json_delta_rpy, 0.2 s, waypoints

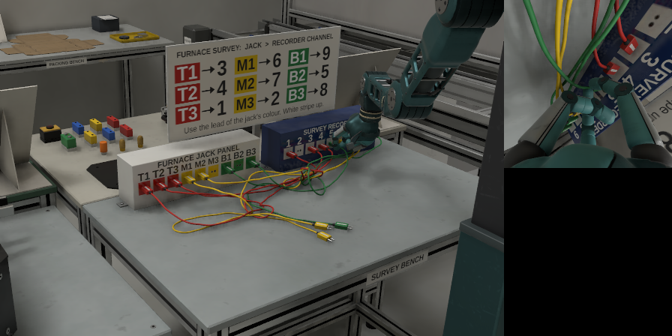R 612 -220 56, 68 1 -73, 73 1 68, 17, tips 0 30 105, 9 5 151, -9 5 151. Base. Camera -704 1016 730, 76 -53 -39, -56 -83 3

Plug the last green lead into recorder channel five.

{"arm": {"position": {"x": 17.0, "y": 0.8, "z": 1.1}, "rotation": {"roll": -0.2, "pitch": -0.9, "yaw": 0.2}, "grip": 0.27, "thumb": {"thumb_x": 0.0, "thumb_y": 0.3, "thumb_z": 0.9}, "index": {"index_x": 15.0, "index_y": 9.0, "index_z": 6.0}, "middle": {"middle_x": -13.0, "middle_y": 7.0, "middle_z": 6.0}}}
